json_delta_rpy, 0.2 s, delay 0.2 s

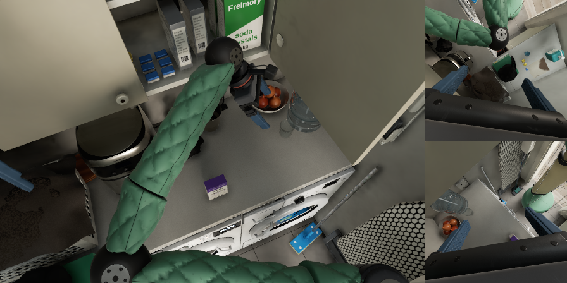R 438 -589 1477, -51 -13 -85, -25 97 0, 110. L 639 -73 1791, 0 0 -100, 0 100 0, 110. Camera 350 -118 2088, 26 -44 -86, -92 -39 -7

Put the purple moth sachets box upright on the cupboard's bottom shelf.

{"right": {"position": {"x": -13.9, "y": -22.5, "z": -34.7}, "rotation": {"roll": -7.1, "pitch": 4.6, "yaw": 1.0}}}
